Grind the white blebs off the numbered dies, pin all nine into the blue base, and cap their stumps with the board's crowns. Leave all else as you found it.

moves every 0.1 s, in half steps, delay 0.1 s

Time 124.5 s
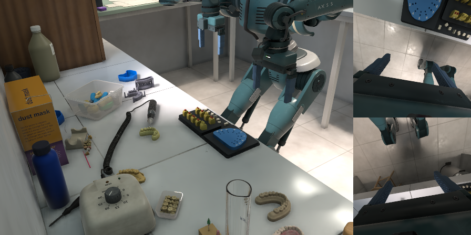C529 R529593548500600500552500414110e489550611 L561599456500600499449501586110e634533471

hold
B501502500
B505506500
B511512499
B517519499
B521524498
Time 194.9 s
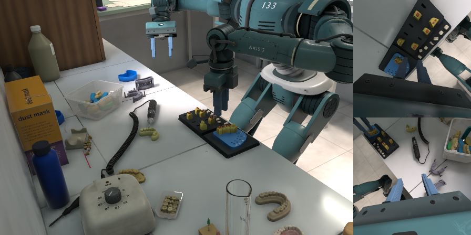C529 R482592530499577436400500501050e494564639 L524610455500600500563500578025e587560411

L442502581501546501500e413496539
L448504573501542501500e421502542
L465514547500528500500e450508529
L483524522500514500500
L494520506
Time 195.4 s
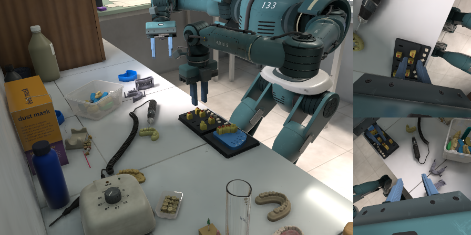C529 R482592530499577436400500501050e494564639 L511613472501600500585500552025e565560421

hold
hold
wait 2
L501510501
L501518501
L501522501
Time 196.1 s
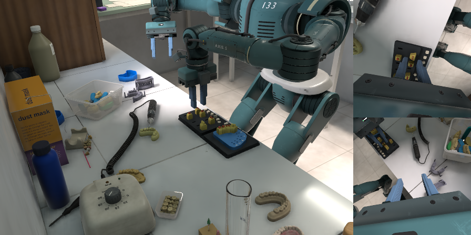C529 R482592530499577436400500501050e494564639 L510615473500600500586500551025e565562422

L500520500500500500497
L499520501
L499516501
L500510500
hold
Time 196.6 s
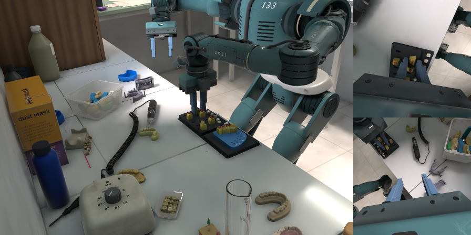C529 R482592530499577436400500501050e494564639 L510620473500600500586500551022e564564422

hold
L500500500500500500478
hold
hold
hold
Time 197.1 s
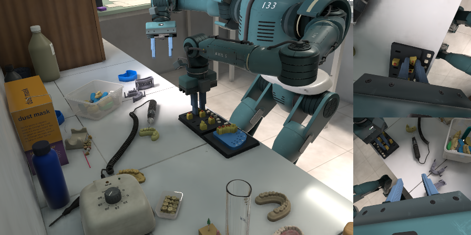C529 R482592530499577436400500501050e494564639 L510621473500600500586500551015e565565422

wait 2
L500490500
L500478500
L500466500
L501462499
L509458489
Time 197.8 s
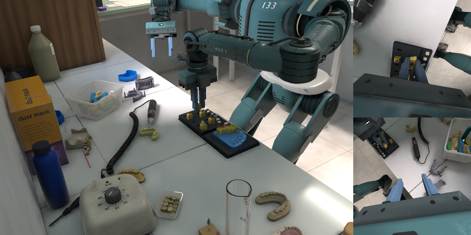C529 R482592530499577436400500501050e494564639 L510615473500600500586500551015e564563422

L517460475
L536474451
L552492430e576496460
L558500419e593496458
L560500418
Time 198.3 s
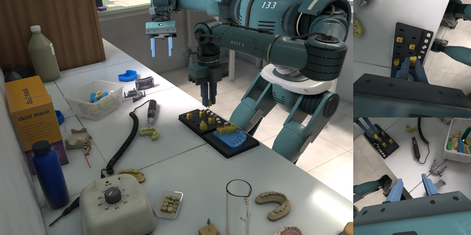C529 R482592530499577436400500501050e494564639 L519609461500600500586500551015e575560416

L558500419
L560500421
L554504429
L544508441
L526520464
